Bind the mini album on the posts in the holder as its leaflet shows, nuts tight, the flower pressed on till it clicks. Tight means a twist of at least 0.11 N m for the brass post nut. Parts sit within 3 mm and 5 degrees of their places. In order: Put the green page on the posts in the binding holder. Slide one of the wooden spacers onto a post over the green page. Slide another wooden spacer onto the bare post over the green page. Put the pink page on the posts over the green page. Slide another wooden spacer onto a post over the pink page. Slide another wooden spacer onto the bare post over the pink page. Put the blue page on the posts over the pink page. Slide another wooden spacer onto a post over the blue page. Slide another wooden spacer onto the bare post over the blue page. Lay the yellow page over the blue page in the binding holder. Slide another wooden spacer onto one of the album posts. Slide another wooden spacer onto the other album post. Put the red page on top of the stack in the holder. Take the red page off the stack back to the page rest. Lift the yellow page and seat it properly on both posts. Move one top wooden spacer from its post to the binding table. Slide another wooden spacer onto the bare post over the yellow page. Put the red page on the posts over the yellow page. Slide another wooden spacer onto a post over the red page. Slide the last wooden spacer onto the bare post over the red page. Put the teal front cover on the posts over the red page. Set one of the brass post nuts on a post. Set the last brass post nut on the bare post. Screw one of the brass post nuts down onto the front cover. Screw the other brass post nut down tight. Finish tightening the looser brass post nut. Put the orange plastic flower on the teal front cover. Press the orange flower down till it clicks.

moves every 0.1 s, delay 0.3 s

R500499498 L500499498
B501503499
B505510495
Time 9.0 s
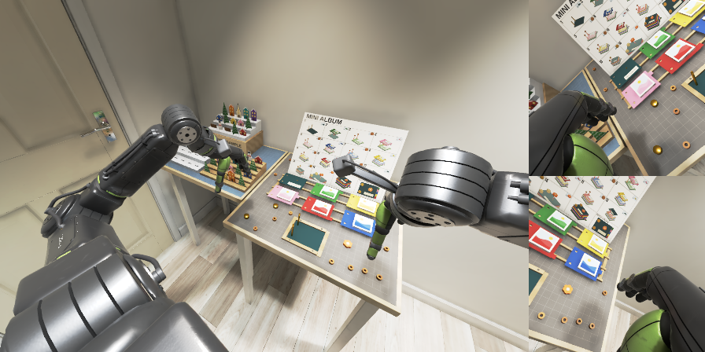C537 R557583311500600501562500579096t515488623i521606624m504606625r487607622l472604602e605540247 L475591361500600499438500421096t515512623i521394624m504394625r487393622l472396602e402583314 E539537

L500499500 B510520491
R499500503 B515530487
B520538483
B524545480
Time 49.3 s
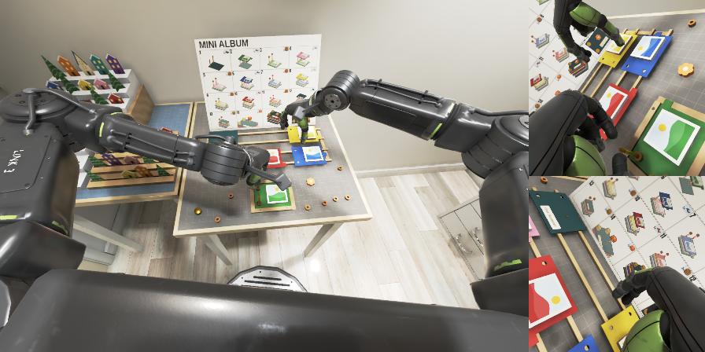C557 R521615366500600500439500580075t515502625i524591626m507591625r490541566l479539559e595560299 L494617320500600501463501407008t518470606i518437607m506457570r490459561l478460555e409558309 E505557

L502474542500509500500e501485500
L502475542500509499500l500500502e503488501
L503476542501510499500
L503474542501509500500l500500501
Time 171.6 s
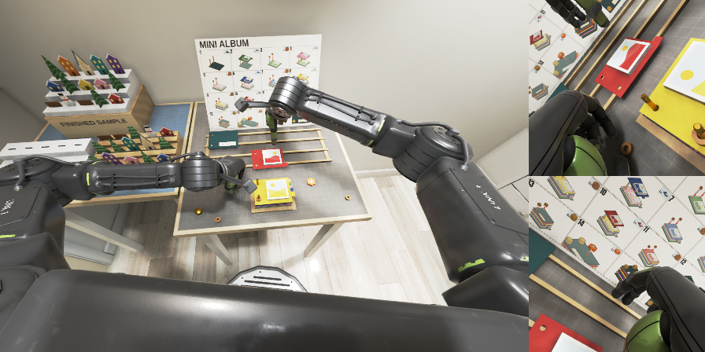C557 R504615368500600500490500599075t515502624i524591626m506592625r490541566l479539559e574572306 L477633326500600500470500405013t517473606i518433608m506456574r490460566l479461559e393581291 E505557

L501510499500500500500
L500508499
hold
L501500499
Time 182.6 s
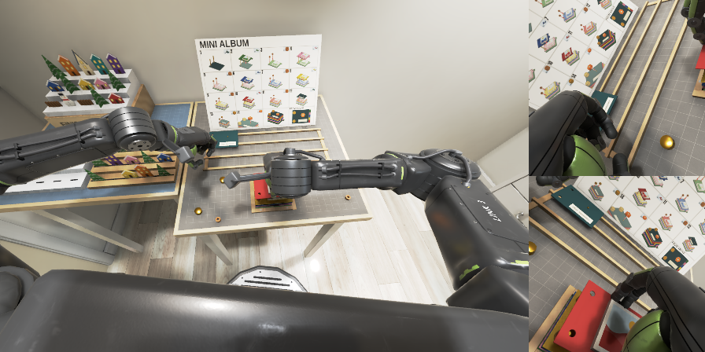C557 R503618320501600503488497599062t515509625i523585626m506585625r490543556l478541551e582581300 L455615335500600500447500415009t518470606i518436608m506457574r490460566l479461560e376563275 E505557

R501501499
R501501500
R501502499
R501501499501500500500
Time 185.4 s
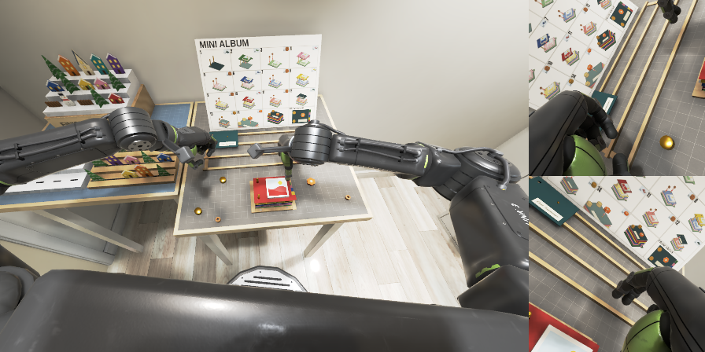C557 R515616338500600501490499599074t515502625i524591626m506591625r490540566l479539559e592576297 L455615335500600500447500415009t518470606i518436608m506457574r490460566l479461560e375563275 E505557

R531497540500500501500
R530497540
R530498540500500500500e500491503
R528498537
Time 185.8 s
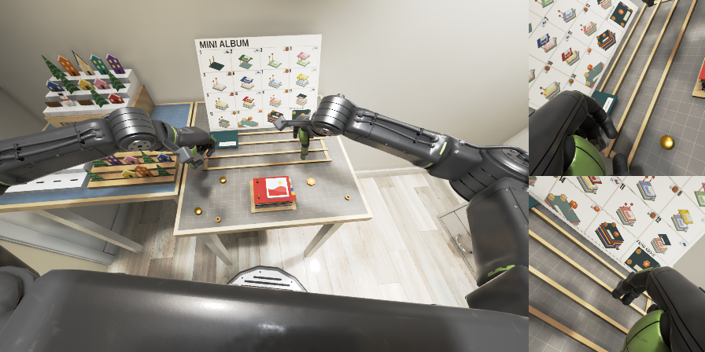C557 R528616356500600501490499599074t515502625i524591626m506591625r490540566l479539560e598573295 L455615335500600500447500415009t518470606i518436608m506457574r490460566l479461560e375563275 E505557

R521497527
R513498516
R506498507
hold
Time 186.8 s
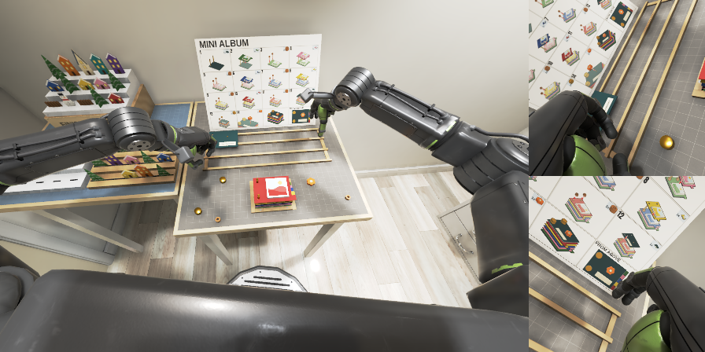C557 R542614377500600500490500599074t515502625i524591626m506591625r490540566l479539560e597570296 L455615334500600500447500415009t518470606i518436608m506457574r490460566l479461560e375562275 E505557

L545503494500501500500e527510535
L552504493500501500500
L553504493500501500500
L553504493500501500500
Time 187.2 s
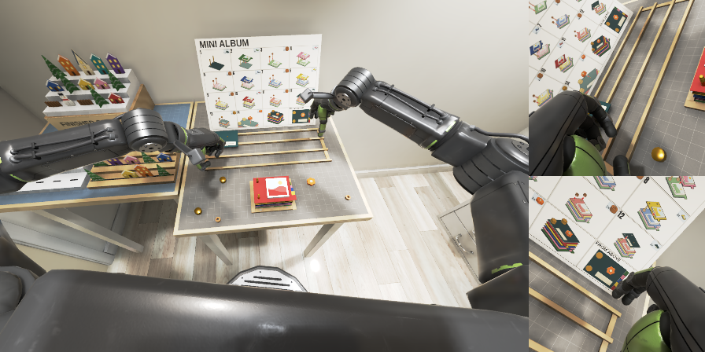C557 R542615377500600500490500599074t515502625i524591626m506591625r490540566l479539560e597570296 L463615334500600500446500416012t518472606i518434608m506457574r490460566l479461560e380565281 E505557

L552504493
L552504492500501500500
L552504492501502500500e549509524
L552505492e550507520
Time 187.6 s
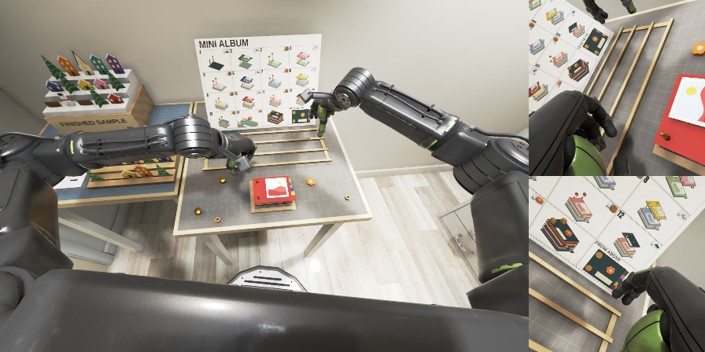C557 R542615377500600500490500599074t515502625i524591626m506591625r490540566l479539560e597570296 L486618331500600499445499417012t518472606i518434608m506457574r490460566l479461560e396571298 E505557

L552505492500501500500e551508516
R500499499 L552506490500502500500e551510511
L551506489500502499500e550508507
L550506488500502499500
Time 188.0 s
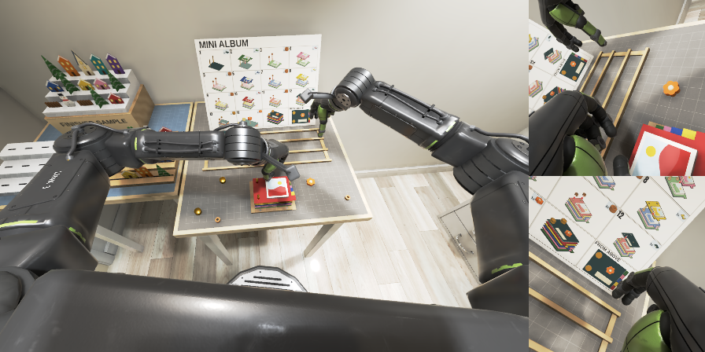C557 R542615377500600500490500599074t515502625i524591626m506591625r490540566l479539560e597570296 L509620329499600500443500418012t518472606i518434608m506457574r490460566l479461560e417576309 E505557

L549507487
L549508485501502500500
L548508484501503499500
L546510484500503499500e544503490
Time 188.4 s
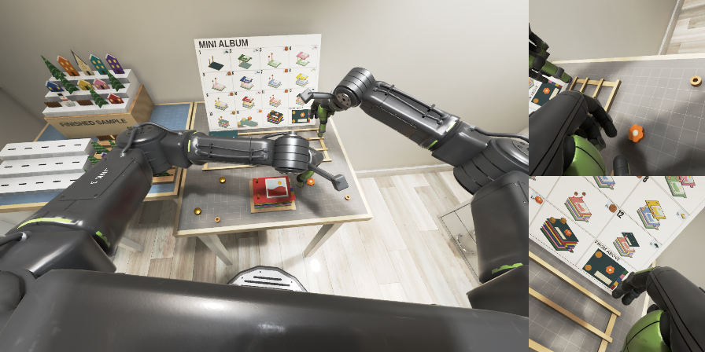C557 R542615377500600500490500599074t515502625i524591626m506591625r490540566l479539560e597570296 L532623325499600499441499419012t518472606i518434608m506457574r490460566l479461560e440580313 E505557

L542512486e541503488
L528514490501501499500e527505490
L512514495501501499500
L502508499
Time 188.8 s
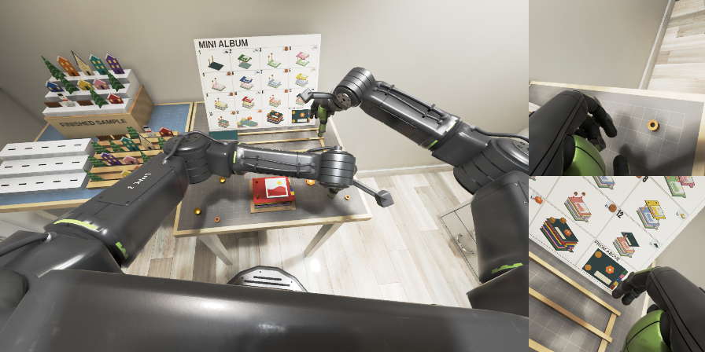C557 R542615377500600500490500599074t515502625i524591626m506591625r490540566l479539560e597569296 L551627319499600499438499421012t518472606i518434608m506457574r490460566l479461560e461582310 E505557

L499502499
hold
hold
hold
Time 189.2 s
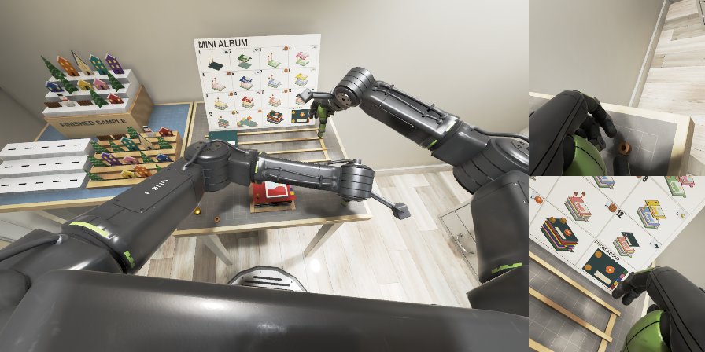C557 R542615377500600500490500599074t515502625i524591626m506591625r490540566l479539560e596569296 L562633316500600500437500422012t518472606i518434608m506457574r490460566l479461560e469584307 E505557

hold
L498499500
L497498500
hold
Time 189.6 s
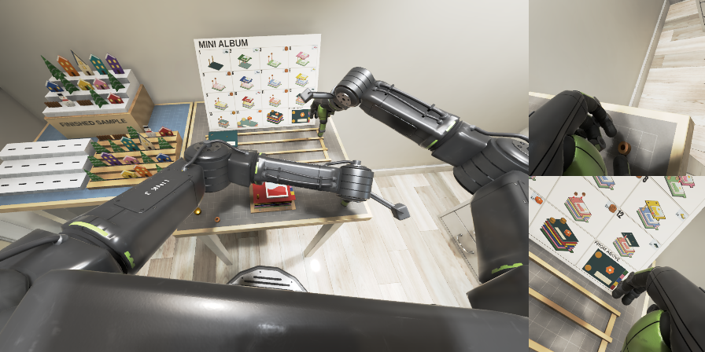C557 R542615377500600500490500599074t515502625i524591626m506591625r490540566l479539560e596569296 L562634316500600500437500422012t518472606i518434608m506457574r490460566l479461560e469584307 E505557

hold
hold
L500503501
L500508503
L500510503
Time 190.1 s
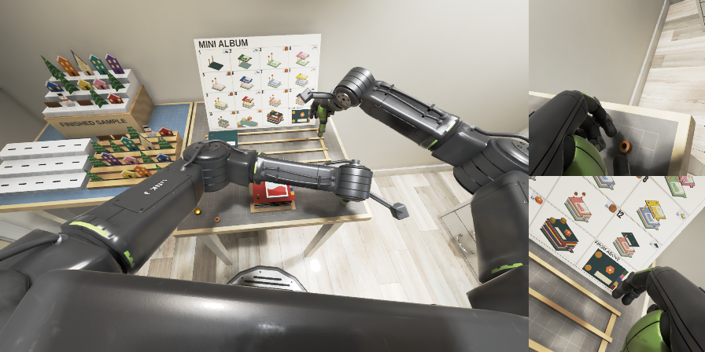C557 R542615377500600500490500599074t515502625i524591626m506591625r490540566l479539560e596570296 L561633316500600500437500422012t518472606i518434608m506457574r490460566l479461560e468584307 E505557

L500510502
L500509500
L500507499
L499504499
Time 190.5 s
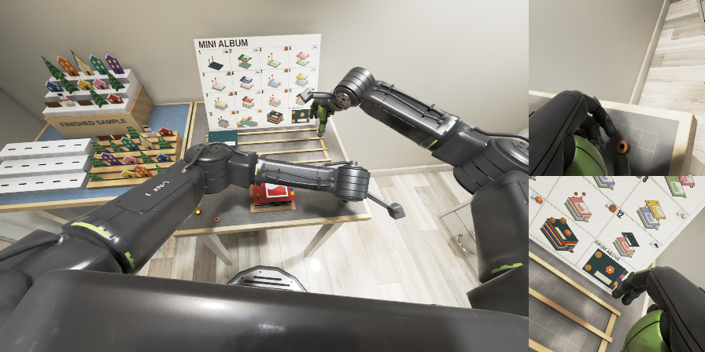C557 R542615377500600500490500599074t515502625i524591626m506591625r490540566l479539560e596570296 L562637318500600500437500422012t518472606i518434608m506457574r490460566l479461560e468586307 E505557

hold
Li499499500
Lt500495500i500505500
hold
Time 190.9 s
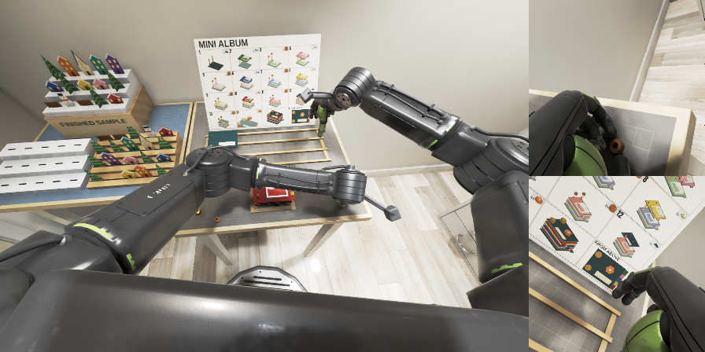C557 R542615377500600500490500599074t515502625i524591626m506591625r490540566l479539560e596570296 L562640318500600500437500422012t518472606i518434608m506457574r490460566l479461560e469587306 E505557

hold
Li501504501
Lt500499500i501504501
Lt499498500i500505500
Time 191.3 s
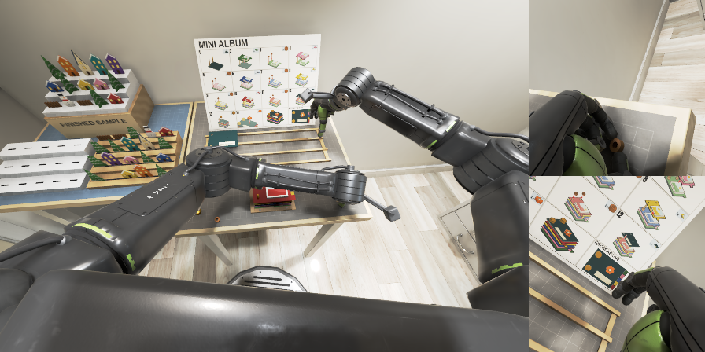C557 R542615377500600500490500599074t515502625i524591626m506591625r490540566l479539560e596570296 L562640318500600500437500422006t518468606i518438607m506457574r490460566l479461560e469587306 E505557

Lt500501500i500501500
Lt500498498i500502498m500500499r500500499l500500499
Lt501496497i501504498m500500497r500500497l500500497
Lt501494497i501504498
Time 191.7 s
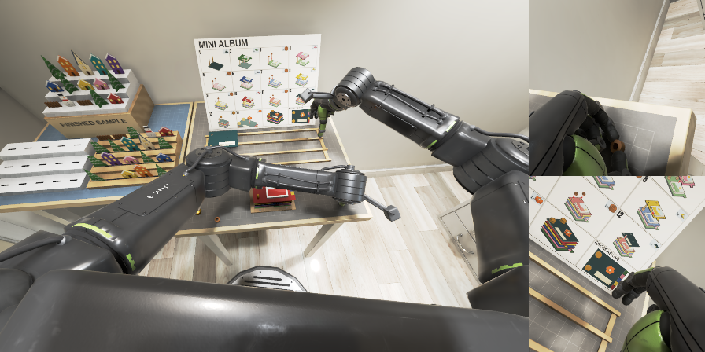C557 R542615377500600500490500599074t515502625i524591626m506591625r490540566l479539560e596570296 L562640318500600500437500422004t518467607i519441608m506457574r490460566l479461560e469587306 E505557

L499499499i501506498m500500497r500500497l501500497
L499495499m500500497r500500497
L498490499t500495498m500500497r500500497l501500498
L494484500m500500497r500500497l500500498
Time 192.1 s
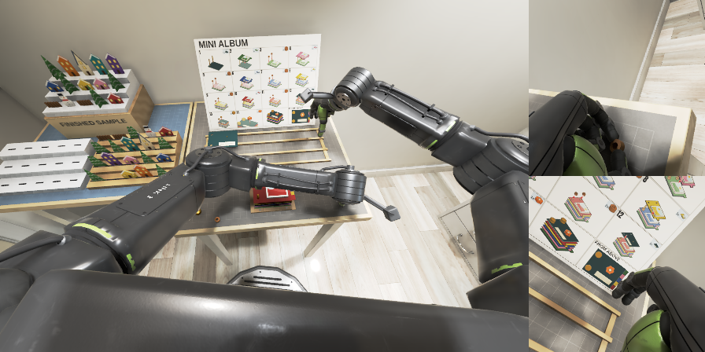C557 R542615377500600500490500599074t515502625i524591626m506591625r490540566l479539560e596570296 L562640318500600500437500422002t518466605i519441607m506457571r490460563l479460557e469587306 E505557

L486481501500499500500
L471483503500497500500m500500497r500500497l500500498e476492511
L457485505500495500500
L451487505500495500500m500500497r499499498l500499498
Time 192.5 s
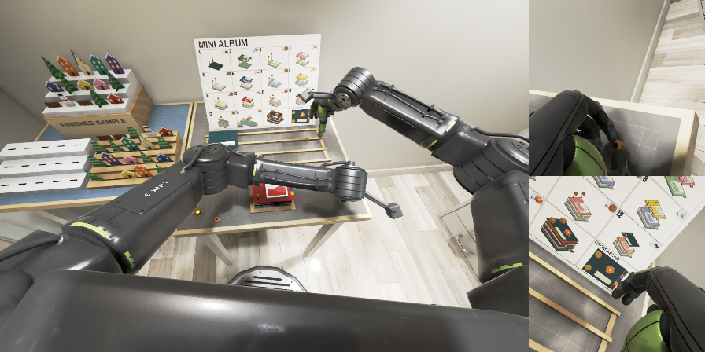C557 R542615377500600500490500599074t515502625i524591626m506591625r490540566l479539560e596570296 L560635318500600500437500422002t518466606i519442608m506457567r491460560l479460554e467586307 E505557

L450487505500495500500
L450487505500496501500e456493505
L450487505499496501500m500498499r500498499l500499499e455491503
L451488505499495500500e454492500
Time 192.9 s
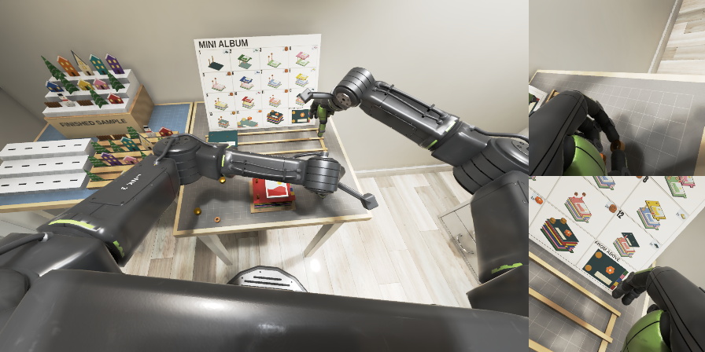C557 R542615377500600500490500599074t515502625i524591626m506591625r490540566l479539560e596570296 L544630320500600500442500419002t518466606i518442608m506457564r490460558l479460553e453584311 E505557

L450489505500495500500e454492496
L450487505500496501500e454490493
L451487505500496501500e454490490
L452489505500495500500e455489487
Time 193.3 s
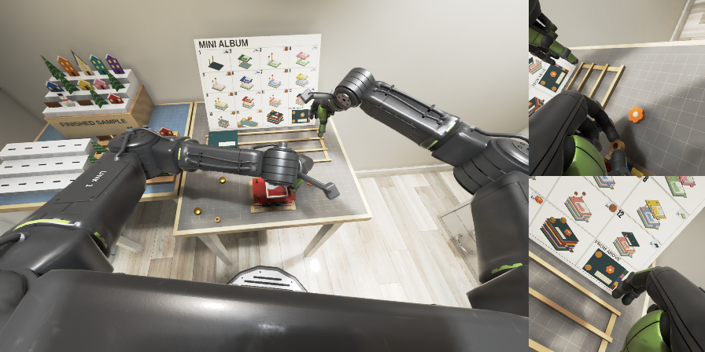C557 R542615377500600500490500599074t515502625i524591626m506591625r490540566l479539560e597570296 L523625322500600500448500415003t518466606i518442608m506455563r490458556l478459551e433581311 E505557

L455490505499495500500
L467494503499497500500
L480499501
L491501501500499501500
